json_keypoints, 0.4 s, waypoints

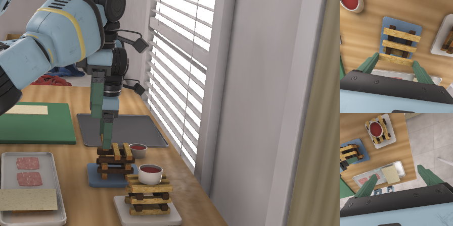R 434 -316 278, 0 0 -100, -1 -100 0, 110. L 477 -56 111, 0 0 -100, 3 -100 0, 91. Base. Camera 378 -1410 589, 18 94 -28, 98 -16 10
{"right": {"points": [434.6, -315.6, 397.8, 434.6, -250.7, 277.7, 433.4, -380.7, 277.8]}, "left": {"points": [478.0, -56.2, 231.4, 479.0, -111.4, 111.2, 475.7, -0.2, 111.6]}, "base": [0.0, 0.0, 0.000]}

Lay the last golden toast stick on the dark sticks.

{"right": {"points": [434.6, -315.5, 397.7, 434.7, -250.7, 277.6, 433.5, -380.7, 277.8]}, "left": {"points": [477.1, -57.7, 210.1, 479.5, -112.7, 90.1, 476.2, -2.8, 90.1]}, "base": [-0.1, 0.0, 0.000]}
